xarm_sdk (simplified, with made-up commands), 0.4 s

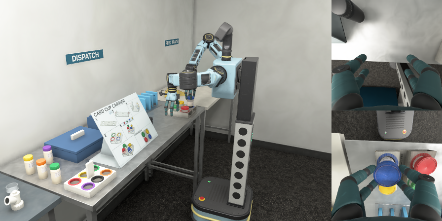R 325 -110 970, 0 0 -100, 2 100 0, 46, tips 19 -30 130, 19 32 131, -19 30 131, -19 -27 131. L 335 256 968, 0 0 -100, -3 -100 0, 84, tips 18 50 131, 19 -50 131, -19 -50 131, -19 50 131. Base. Camera -246 1768 1530, 36 -87 -32, -92 -38 0
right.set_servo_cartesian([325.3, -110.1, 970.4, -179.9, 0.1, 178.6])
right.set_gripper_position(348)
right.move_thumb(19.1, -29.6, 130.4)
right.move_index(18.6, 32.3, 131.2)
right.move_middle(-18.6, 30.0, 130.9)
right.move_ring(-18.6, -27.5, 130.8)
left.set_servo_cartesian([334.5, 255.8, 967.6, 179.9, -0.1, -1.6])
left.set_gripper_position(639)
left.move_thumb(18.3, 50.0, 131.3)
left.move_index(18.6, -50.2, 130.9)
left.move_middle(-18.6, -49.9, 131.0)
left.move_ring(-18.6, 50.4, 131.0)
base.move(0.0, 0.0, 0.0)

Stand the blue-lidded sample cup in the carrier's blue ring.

right.set_servo_cartesian([324.6, -108.8, 939.4, -180.0, 0.1, 178.6])
right.set_gripper_position(237)
right.move_thumb(18.6, -13.8, 126.1)
right.move_index(18.6, 6.3, 123.4)
right.move_middle(-18.6, 5.4, 123.5)
right.move_ring(-18.6, -3.7, 123.5)
left.set_servo_cartesian([334.6, 256.1, 967.3, 179.9, -0.1, -1.6])
left.set_gripper_position(641)
left.move_index(18.6, -50.3, 130.4)
left.move_middle(-18.6, -50.2, 131.0)
left.move_ring(-18.6, 50.7, 131.0)
base.move(0.0, -0.1, 0.0)
